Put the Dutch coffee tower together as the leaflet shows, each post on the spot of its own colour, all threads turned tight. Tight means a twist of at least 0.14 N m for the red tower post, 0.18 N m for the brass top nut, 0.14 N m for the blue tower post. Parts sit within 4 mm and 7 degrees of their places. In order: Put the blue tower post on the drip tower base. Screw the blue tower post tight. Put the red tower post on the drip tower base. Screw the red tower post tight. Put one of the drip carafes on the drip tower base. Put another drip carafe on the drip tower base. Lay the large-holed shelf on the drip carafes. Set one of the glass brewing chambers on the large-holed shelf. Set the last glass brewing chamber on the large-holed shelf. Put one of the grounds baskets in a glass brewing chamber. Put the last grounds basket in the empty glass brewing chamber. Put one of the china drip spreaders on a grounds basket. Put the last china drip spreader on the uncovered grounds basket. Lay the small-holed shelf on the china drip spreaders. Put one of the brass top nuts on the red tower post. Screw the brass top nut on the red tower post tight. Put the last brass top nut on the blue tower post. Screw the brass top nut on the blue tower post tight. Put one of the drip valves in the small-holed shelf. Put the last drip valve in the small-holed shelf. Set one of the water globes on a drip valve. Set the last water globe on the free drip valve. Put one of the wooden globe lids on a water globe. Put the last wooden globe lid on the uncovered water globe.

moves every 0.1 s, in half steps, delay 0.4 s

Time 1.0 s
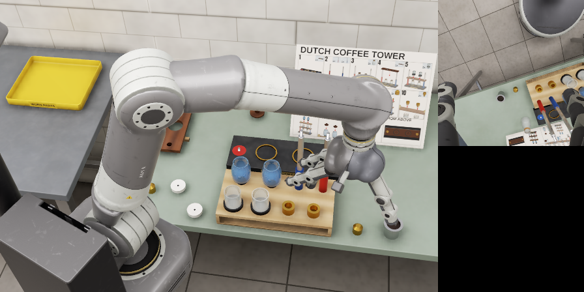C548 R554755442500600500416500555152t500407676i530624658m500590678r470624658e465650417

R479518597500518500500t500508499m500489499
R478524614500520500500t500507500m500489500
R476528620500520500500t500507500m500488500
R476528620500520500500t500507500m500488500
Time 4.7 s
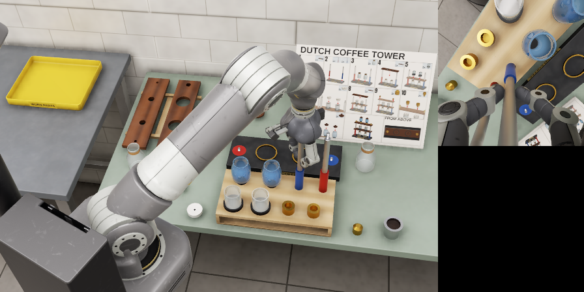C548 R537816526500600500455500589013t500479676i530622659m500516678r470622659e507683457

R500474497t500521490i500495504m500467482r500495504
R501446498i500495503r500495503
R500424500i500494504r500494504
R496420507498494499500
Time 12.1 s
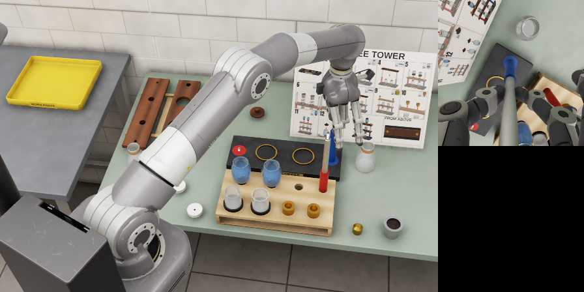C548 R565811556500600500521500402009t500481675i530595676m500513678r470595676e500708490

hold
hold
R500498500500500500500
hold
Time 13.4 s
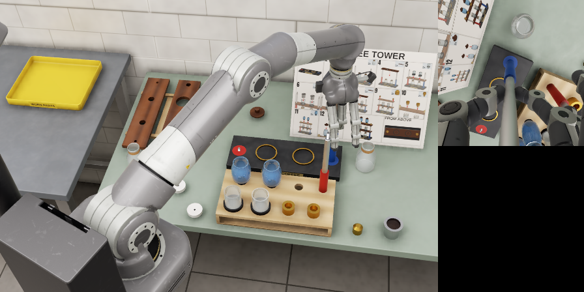C548 R565811556500600500516500401010t500481675i530595676m500514678r470595676e500708490

R500500500500398500500t500496500i500517491m500506499r500517491
R500500500500398500500t500499500i500520488r500523486
R498500499500400500500i500520487r500520487
R498500499500400500500i500514489m500501500r500514490
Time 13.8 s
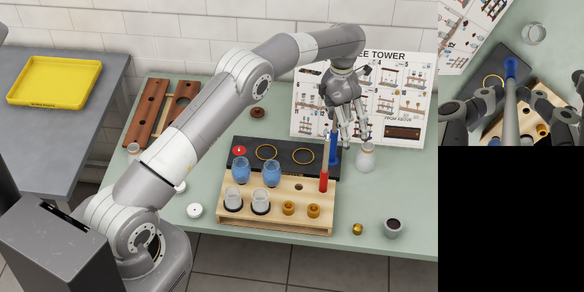C548 R565811557500600500552500415017t500478675i530595676m500518678r470595676e501708489

R500500500499400502500i500510492r500508493
R500500500499402502500m500499500r500504496e517508486
R501500498500400500500r500504497
R501498498500400500500i500505496r500503497
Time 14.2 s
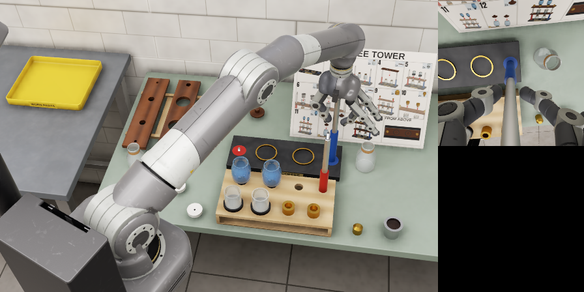C548 R565811557501600500597499476024t500475675i530617663m500523678r470618663e503708487

R498500499500400500500i500504496r500505496
R499500502500400500500i500503497r500502498
R500498500500400500500i500501499
R500500500499400502500
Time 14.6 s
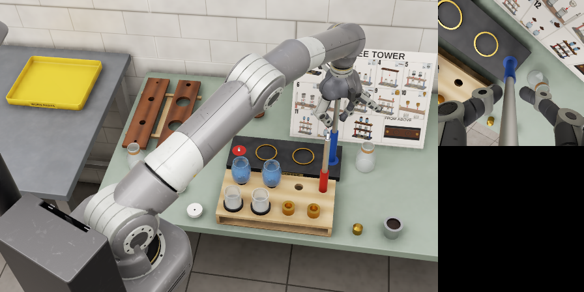C548 R565810556500600500586500551023t500475675i530622660m500522678r470622660e507709484

R500500500499400502500
R500500500500400500500
R500500497500402500500e512506486
R498500499500402500500
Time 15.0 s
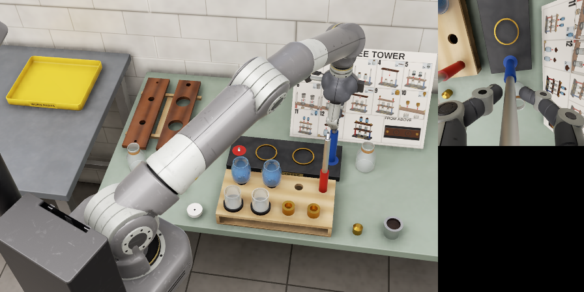C548 R565810557500600500526500596023t500475675i530625657m500522678r470624657e509710482

R500500500500412500500e514510486
R502500501500450500500
R500500500
hold
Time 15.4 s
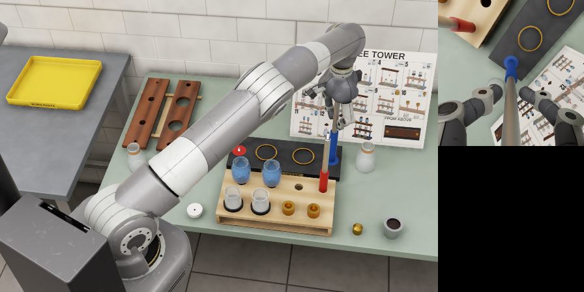C548 R565810556500600500452500588023t500475675i530625657m500522678r470625657e511711480

hold
Rt500504500m500496500
R500500500500502500500
R497500500500504500500
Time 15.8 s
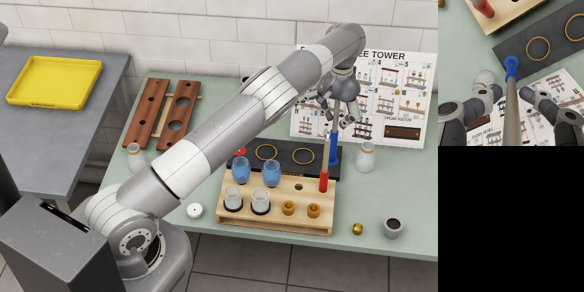C548 R565810557500600500427500568023t500475675i530625657m500522678r470625657e513713478

R497500500500506500500t500504500m500496500
R500500500500512500500t500504500m500496500
R500500500500524500500t500501500
R497500500500558500500m500499500e479484519
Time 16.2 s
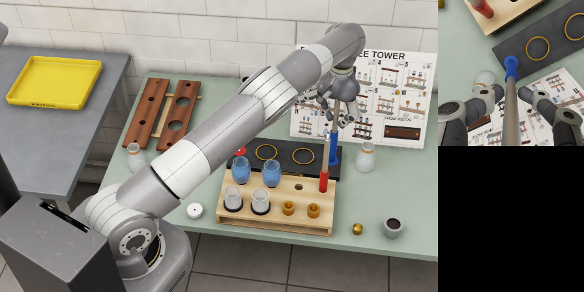C548 R565810557500600500428500569017t500478675i530625657m500519678r470625657e513713478

R498500499500590500500t500503499i500497502m500494498r500498502e465478536
R500498503500602500500t500507497i500493506m500489495r500493506
R502498501500602500500t500510496i500493506m500487494
R501498498500600500500i500492506m500489495r500492506
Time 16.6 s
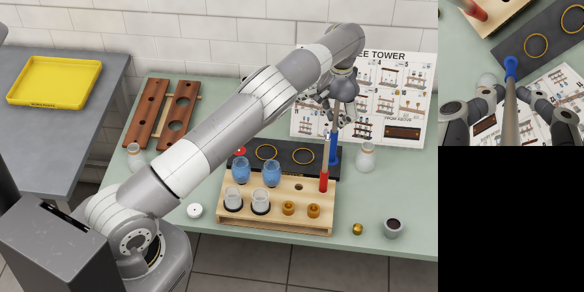C548 R565811557500600500440500580013t500480676i530625657m500517678r470625657e512712478

R500498500500600500500t500510497i500492506m500488496r500492506
R500498500500602500500i500492506r500492506
R500498500500602500500i500492505r500492505
R500498500500600500500i500492505r500492505
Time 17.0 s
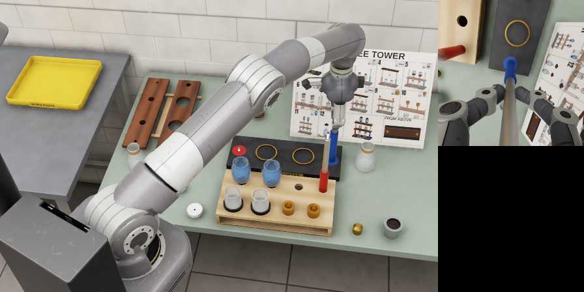C548 R565811557500600500513500599011t500480675i530619662m500515677r470619662e507710484

R499498502498600499500i500492505r500492505
R500498500498602499500i500492505r500492505
R497498500500602500500i500492504m500487495r500492505
R497498500501600498500
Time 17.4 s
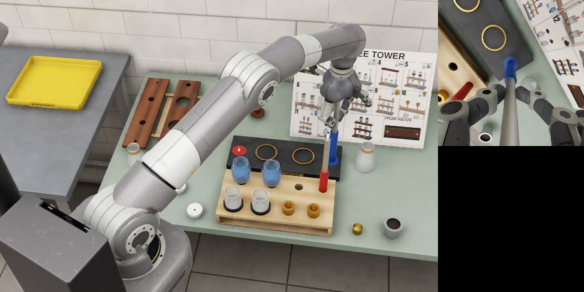C548 R565811557499600500579500561011t500481676i530609669m500515677r470609669e504709486

R499498502501600498500
R499498502500602500500i500496502r500499500
R499498502500604500500
R499498502500606500500
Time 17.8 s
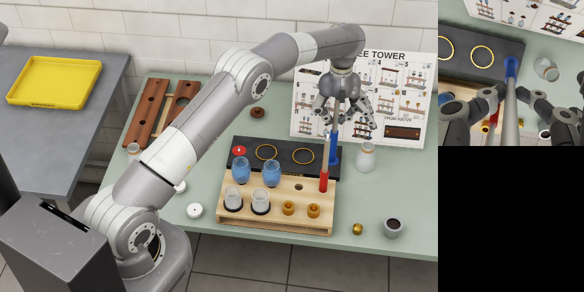C548 R565811557500600500599500488011t500481676i530599674m500515678r470600674e501708490

R499498502500606500500r500498501
R499498502500586500500
R499498502500542500500
R499498502500510500500
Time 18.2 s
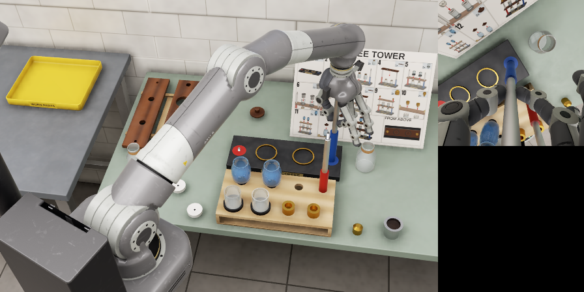C548 R565811557500600500561500421011t500482676i530595676m500516678r470598675e497708493

hold
hold
Rt500504498m500492497
R499498502500494500500t500501500m500499500
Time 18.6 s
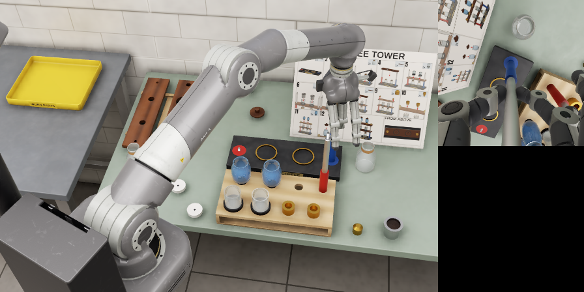C548 R565811556500600500515500401010t500482676i530595677m500516678r470596676e494709495

R499498502500480500500t500499500m500501500
R499500502502464501500t500497500m500502500
R498500499502434501500t500496500m500503500
R501500498500408500500t500495500i500507497m500503499r500507496
R500500500500396500500t500496500i500517491m500504499r500516491
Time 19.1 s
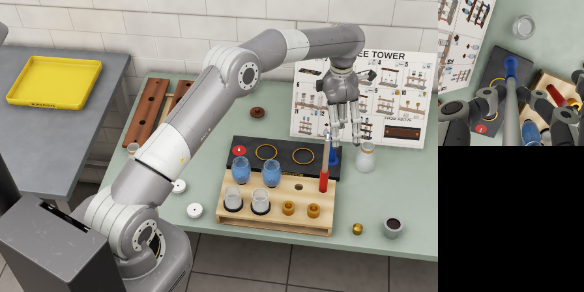C548 R565811557500600499519499402012t500481676i530594677m500517678r470596676e494710496

R498502499500394500500i500521487m500502500r500520487
R501500498500396500500i500520487m500501500r500516489
R500500500500396500500t500499500i500513490r500514489
R500500500500394500500i500510492
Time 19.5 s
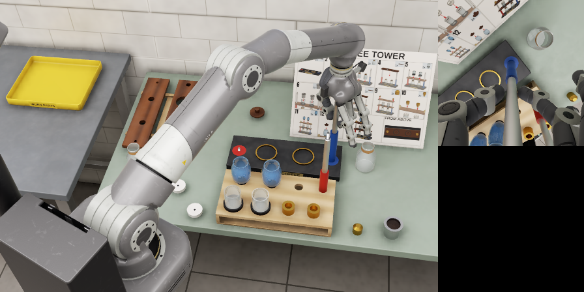C548 R565810557500600500568500427020t500478676i530598675m500521678r470599675e496709494

R500500500500396500500r500507495e519500480
R501498498500398500500r500504497
R501500498500398500500i500502498
R498500499499400502500
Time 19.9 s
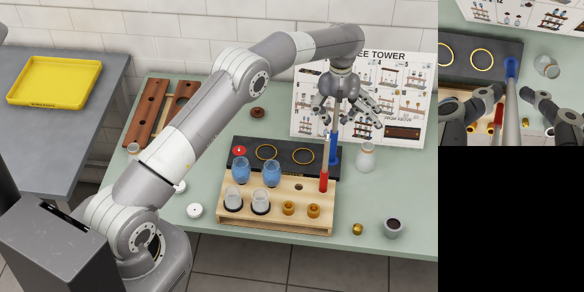C548 R565811557500600500600500499023t500476676i530619661m500523678r470619661e499708491

R498500499499400502500r500501499
R500500500500402500500
R500500500500400500500
R500500500500400500500
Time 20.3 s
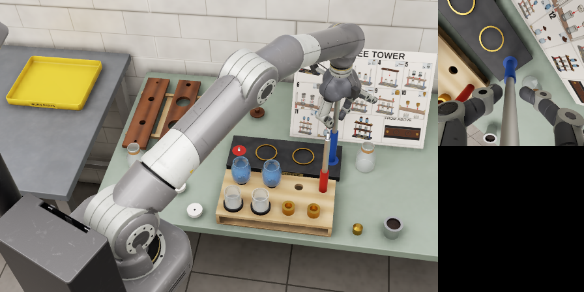C548 R565811557500600500570500571023t500476676i530624658m500523678r470623658e503708487

R500500500500400500500
R501500498500402500500
R498500499499402502500
R500500500499422502500
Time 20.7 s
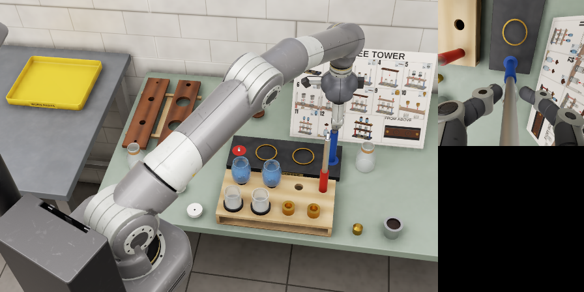C548 R565810557500600500501500600023t500476676i530625657m500523678r470623659e506709484

R502500501500464500500
R500500500
R498500499500500500500
R500500500
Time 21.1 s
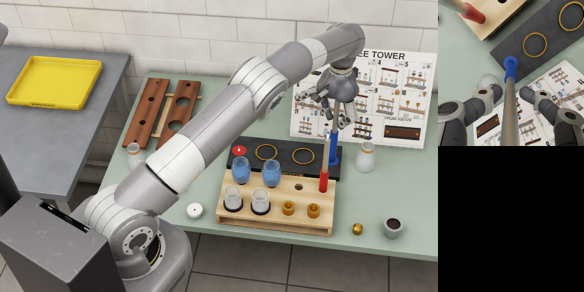C548 R565811557500600500433500574023t500476676i530625657m500523678r470623658e508710482

hold
Rt500505500m500495500
R500498500500502500500
R500498500500504500500
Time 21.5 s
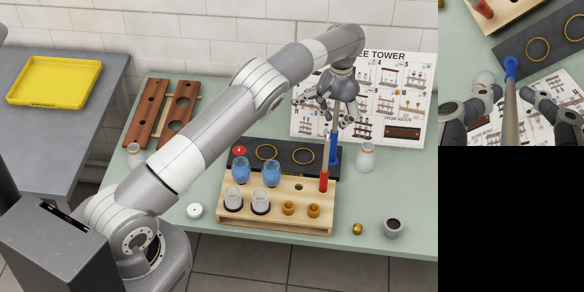C548 R565811557500600500427500568023t500476676i530625657m500523678r470623658e509710482

R500500500500504500500t500505500m500495500
R500500500500508500500t500505500m500495500
R500500500500516500500t500499500m500499500
R500500500500538500500t500503499i500499501m500495498r500501499
R500500500500572500500t500506497i500494505m500489495r500497502e486492514
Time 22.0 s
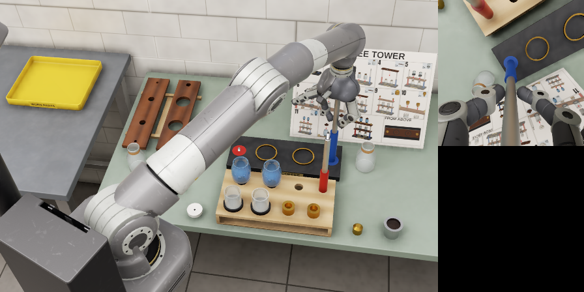C548 R565810557500600500428500569015t500479676i530625657m500518678r470623658e509710482

R500500500500596500500t500510496i500493506m500486494r500493506
R500500500501602498500i500492506r500491507
R500498500500600500500t500510496i500492506m500487495r500493505
R499498502500600500500i500492506r500494504
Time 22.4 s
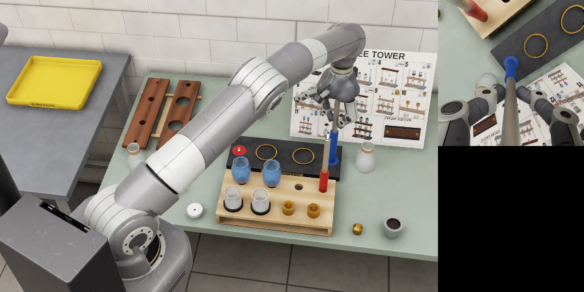C548 R565811557500600500440500580013t500480676i530625657m500517678r470623659e508710482

R499498502500602500500i500492505r500493504
R499498502500602500500i500492505r500492505
R500498500500600500500i500492505r500492505
R499498502500600500500i500492505r500492504
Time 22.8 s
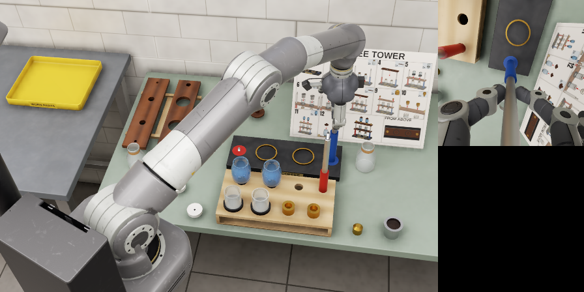C548 R565811557500600500511500599011t500481676i530616664m500515677r470613667e505709486

R499498502500602500500i500492505r500495502
R499498502500602500500i500491504r500497502
R499498502500600500500i500493503r500496502
R499498502500602500500
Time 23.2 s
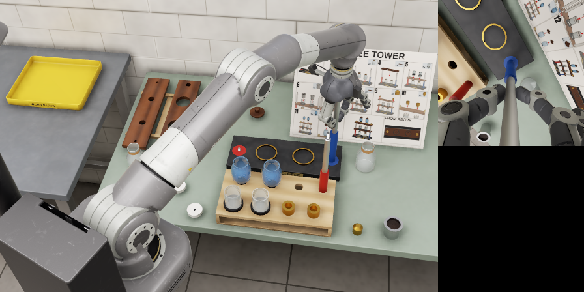C548 R565811556500600500578500563010t500481676i530607670m500515677r470605672e502708489

R500498503500606500500i500498501r500498500
R500498503500606500500r500499500
R500498503500606500500r500498500
R500498503498606499500
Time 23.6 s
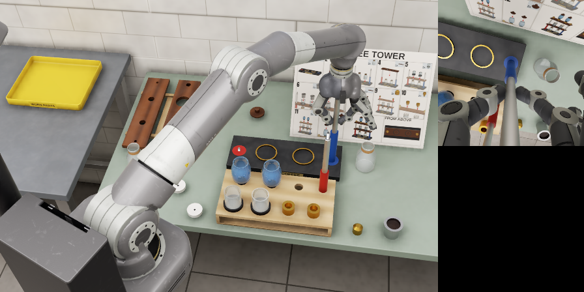C548 R565811556500600500600500490011t500481676i530597675m500515678r470600675e498708492

R500498503498600499500
R500498503501564498500
R500498503501524498500
hold
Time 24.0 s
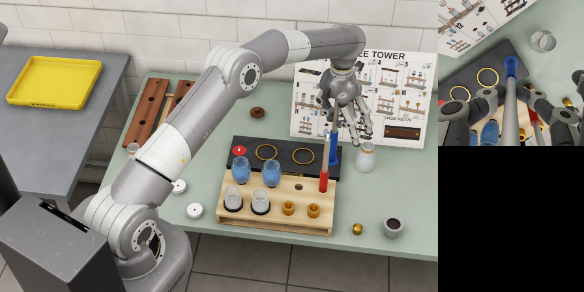C548 R565811556499600500561500421010t500482675i530595676m500516678r470596676e495709495

hold
R500500500500500500500
hold
hold
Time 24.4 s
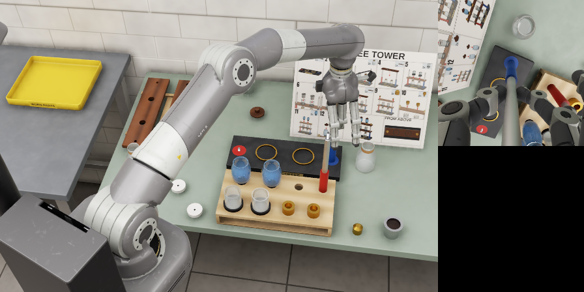C548 R565811556500600500515500401011t500482675i530595676m500516678r470594676e492710498

hold
R500500500500500500500
hold
hold
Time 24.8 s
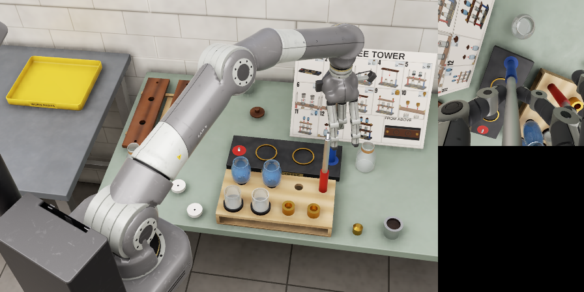C548 R565811556500600500515500401010t500482675i530595676m500516678r470594676e492710498

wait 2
R500498500500498500500t500504498m500492497
R502498501500492500500t500501500m500499500
R502498501502480501500t500499500m500502500
R502498501502464501500t500497500m500503500
R500500500500436500500t500496500m500503500
R500500500500408500500t500496500i500502499m500503500r500502499
R500500500500396500500i500509496r500509496
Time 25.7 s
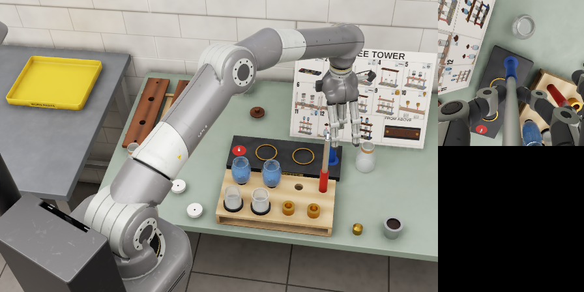C548 R565811557500600499517499402012t500482675i530595676m500517678r470594676e492710498

R501500498500396500500t500497500i500515492r500514493
R498500499500396500500i500520488r500517491
R498500499500396500500i500518488m500501500r500516490
R500500500500394500500i500514490r500514490
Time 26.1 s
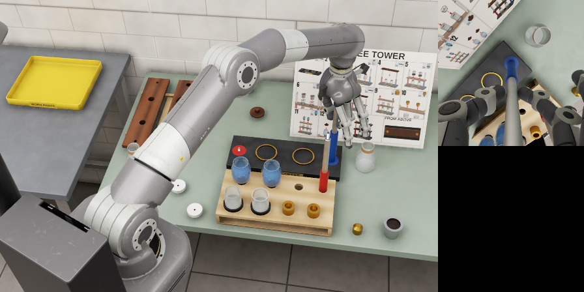C548 R565811557500600500561500421018t500479676i530595676m500521678r470594676e495709496

R500500500500394500500i500510493r500512491
R500500500500396500500i500506495r500509493
R498498499499396502500
R501498498499398502500
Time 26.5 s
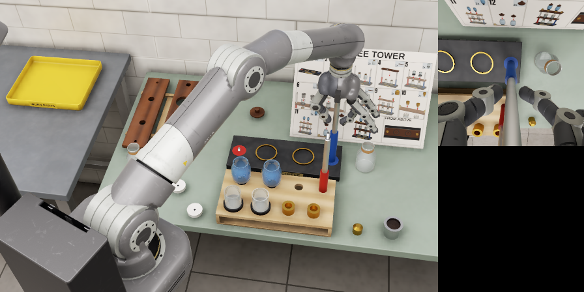C548 R565811557500600500599500489022t500476676i530614665m500522678r470612667e498708492

R500500500500398500500i500503497
R500502500500400500500
R500500500500402500500
R501500498500400500500
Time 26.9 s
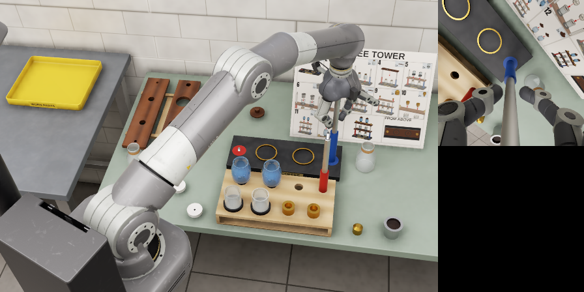C548 R565811557500600500576500565023t500476676i530622659m500523678r470624657e501708489

R501500498500400500500i500504496
R500500500500400500500
R500500500500400500500
R500500500500428500500
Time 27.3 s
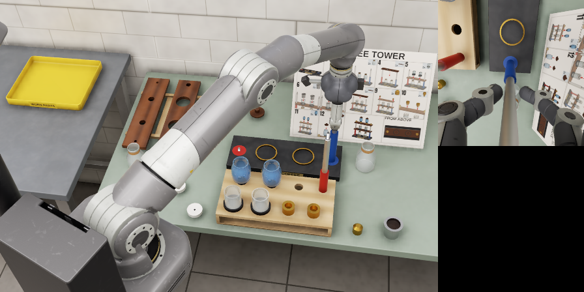C548 R565811557500600500510500600023t500476676i530622660m500523678r470625657e504708486

R498500499500470500500
R497500500500494500500
hold
Ri500503497m500498499
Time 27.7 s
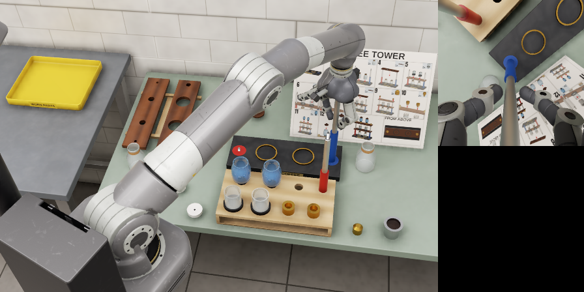C548 R565811557500600500437500578023t500476676i530622660m500523678r470625657e506709484

Rt500504500m500494499
R500500500500502500500m500495500
R500500500500504500500t500504500m500496500
R500500500500504500500t500504500m500496500
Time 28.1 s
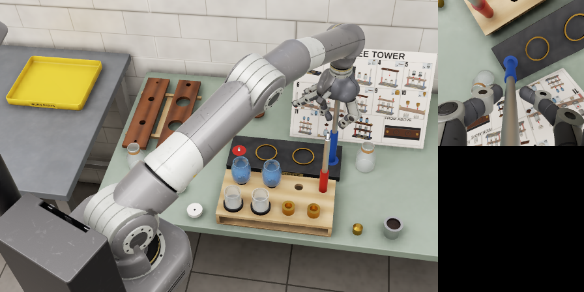C548 R565811557500600500427500568023t500476676i530622660m500523678r470625657e507709483

R500500500500508500500t500504500m500495500
R500500500500516500500t500501500m500500501
R500500500500542500500t500502499i500503497m500495498r500499501
R500500500500576500500t500506497i500499500m500489495r500496504
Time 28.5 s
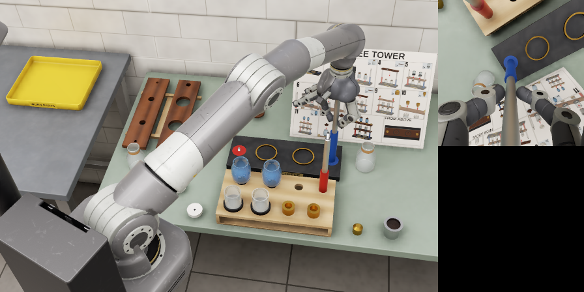C548 R565811557500600500428500569015t500479676i530621661m500518678r470625657e507709483

R500500500500596500500t500509496i500495504m500485493r500491507
R501500498500602500500i500493505m500487494r500491507
R500498500500602500500t500509497i500495504m500487495r500492506e494500508
R500498500500602500500i500496502r500492506
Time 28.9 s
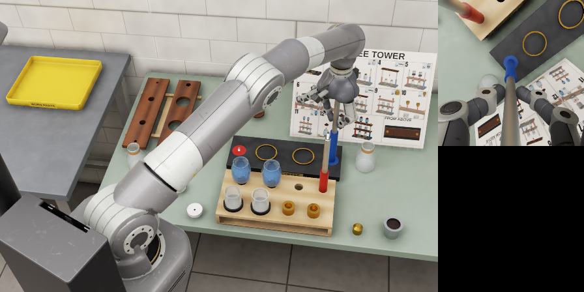C548 R565811557500600500447500585013t500480676i530620661m500516678r470624657e506709484

R500498500500602500500i500499501r500492505
R500498500500600500500r500492505
R499498502500600500500i500496503r500492505
R499498502500602500500i500498501r500492505
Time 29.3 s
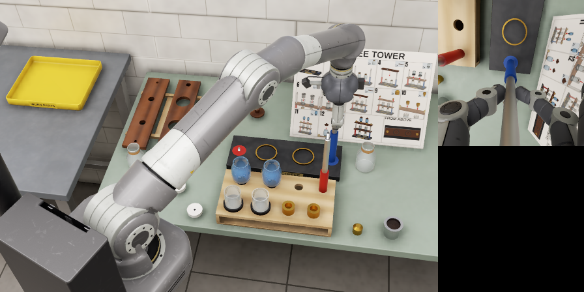C548 R565811557500600500522500598010t500481675i530609669m500515677r470615665e504709486

R499498502500602500500r500492504
R499498502500600500500
R499498502501602498500
R499498502501604498500r500496502
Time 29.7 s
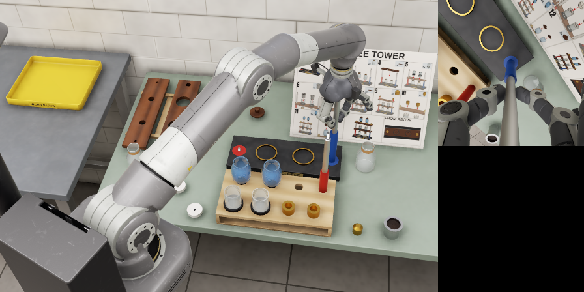C548 R565811556500600500584500554011t500481675i530607671m500515678r470605671e501708489

R500498503500606500500
R500498503500606500500
R500498503500606500500
R500498503500606500500
